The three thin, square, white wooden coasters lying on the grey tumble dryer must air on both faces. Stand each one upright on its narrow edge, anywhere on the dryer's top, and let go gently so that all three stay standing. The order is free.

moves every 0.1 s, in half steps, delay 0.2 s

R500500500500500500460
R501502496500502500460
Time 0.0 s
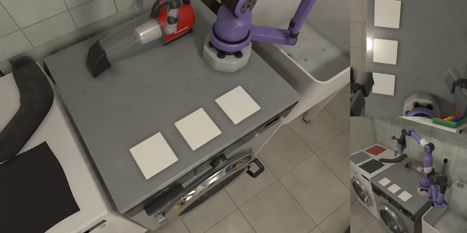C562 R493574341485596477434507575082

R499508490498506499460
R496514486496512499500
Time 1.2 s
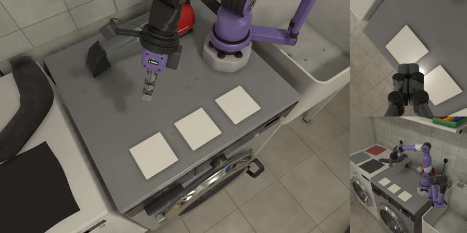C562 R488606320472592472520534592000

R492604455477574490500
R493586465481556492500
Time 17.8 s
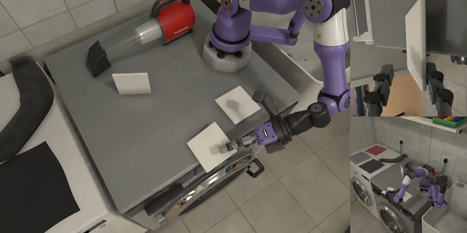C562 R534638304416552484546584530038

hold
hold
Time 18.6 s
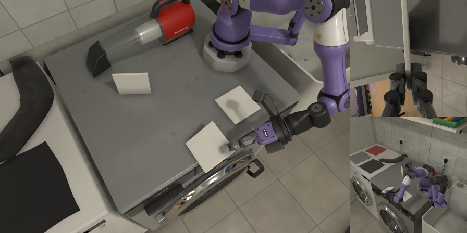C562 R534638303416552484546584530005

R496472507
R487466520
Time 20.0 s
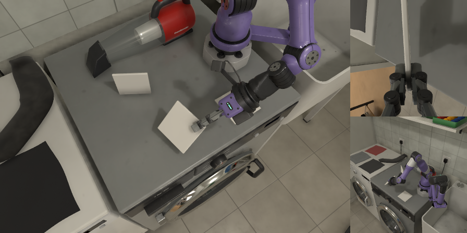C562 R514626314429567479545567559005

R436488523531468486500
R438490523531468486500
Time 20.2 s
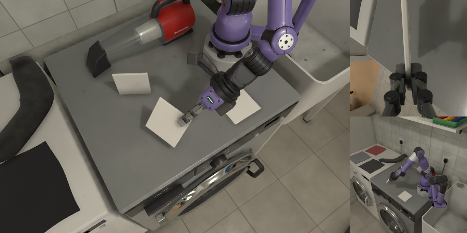C562 R506625317436574478541556572005

R436492523529468486500
R434494524531468486500
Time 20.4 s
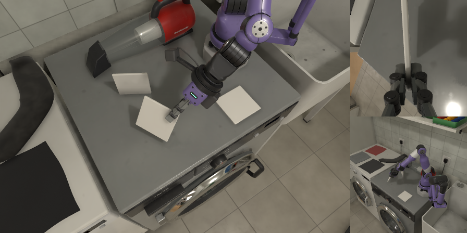C562 R499623320444580480534544583005

R434496524533466485500
R432500524533464485500
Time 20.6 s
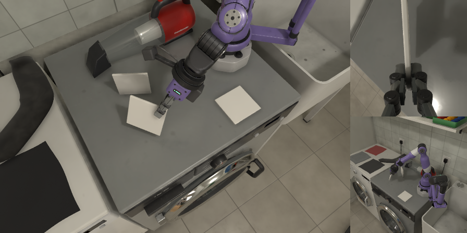C562 R492623323451586483526533591005

R432504524533464485500
R442516522528470488500
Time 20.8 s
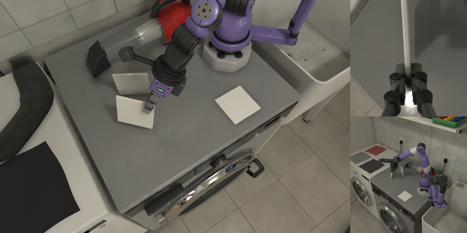C562 R486623325457589487518523596005

R457526518521480492500
R477524508511490495500
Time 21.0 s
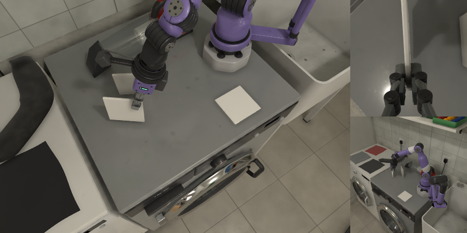C562 R477623328466594494503507600005

R494518502
R500514500
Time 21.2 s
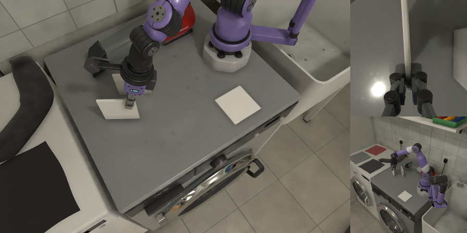C562 R473626330469595499497500600005

R501510498
R502506499
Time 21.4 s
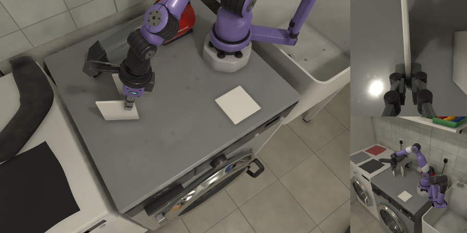C562 R472628330470595499496500600005

hold
hold
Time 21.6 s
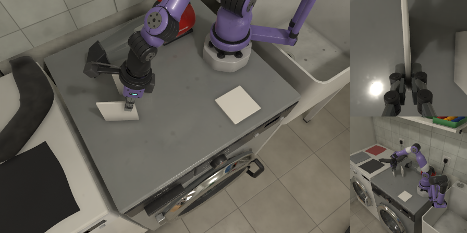C562 R472629330470595499496500600005

R500504500500500500510
R500504500500500500507
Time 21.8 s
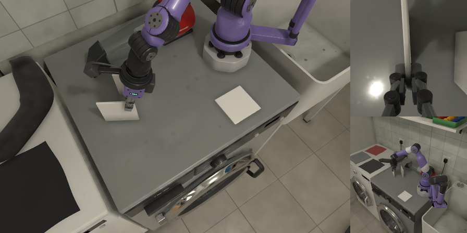C562 R472629330469595499496500600005

hold
hold
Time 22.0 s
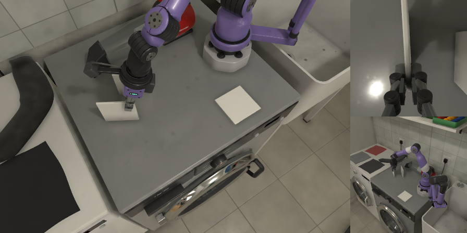C562 R472629330469595499496500600005

hold
hold
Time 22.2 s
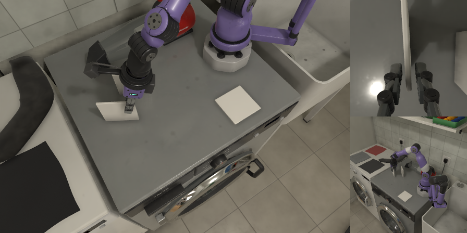C562 R472629330470595499496500600016

R504492499
R508476500
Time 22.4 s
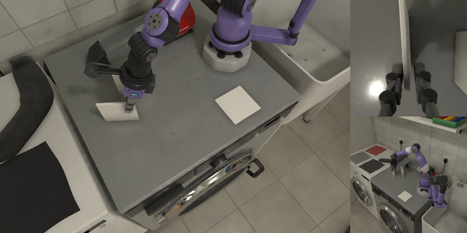C562 R472629330469595499496500600013

R513462501
R516450500
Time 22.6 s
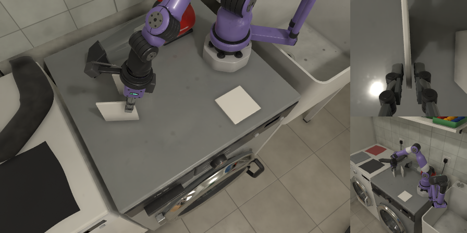C562 R473628330469595499496500600013

R532454504499508498500
R558470509498520494500
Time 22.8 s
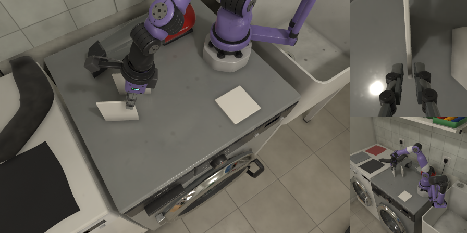C562 R475623330469595499496500600013

R585488515497534488487
R604502518494546485500
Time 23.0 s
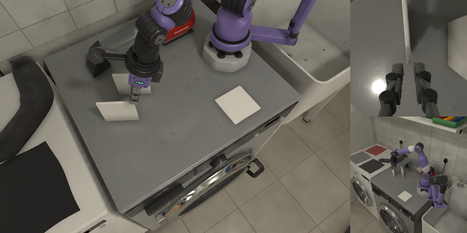C562 R479618331470595499501501600013

R611512520494550485500
R608518519496550485500
